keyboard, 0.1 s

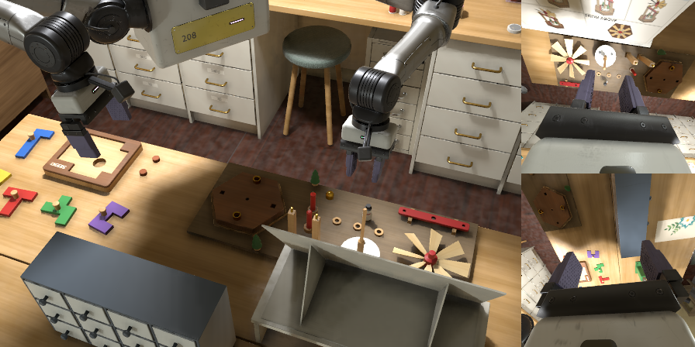R -304 623 722, 19 98 -10, -34 -3 -94, 94. L 163 798 775, -6 97 -23, -91 4 41, 41. Base. Camera 1149, -4 72 70, 100 5 0

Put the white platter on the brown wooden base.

L> d3 f20 w8 k1 q4
